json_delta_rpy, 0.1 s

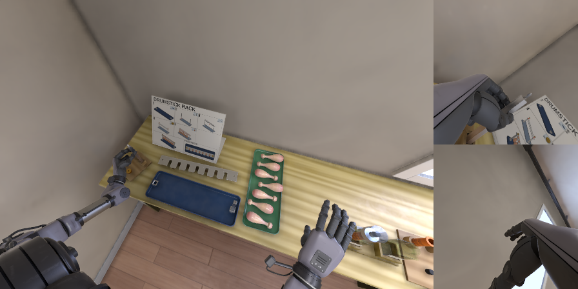R 447 -166 354, 89 -5 -45, 45 1 89, 96, tips 15 -12 123, 26 105 124, 5 106 125, -16 106 122, -40 102 103. L 334 626 146, 100 -8 0, -8 -100 1, 8, tips 15 -36 124, 22 -60 125, 5 -59 126, -11 -40 61, -27 -38 55. Base. Camera 218 38 877, 45 30 -84, 55 -83 0

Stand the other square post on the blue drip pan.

{"left": {"position": {"x": -0.6, "y": -2.5, "z": 11.9}, "rotation": {"roll": 0.1, "pitch": -0.2, "yaw": 0.3}, "grip": 0.00, "ring": {"ring_x": 0.0, "ring_y": -0.5, "ring_z": -1.6}, "little": {"little_x": 0.0, "little_y": -0.5, "little_z": -1.4}}}
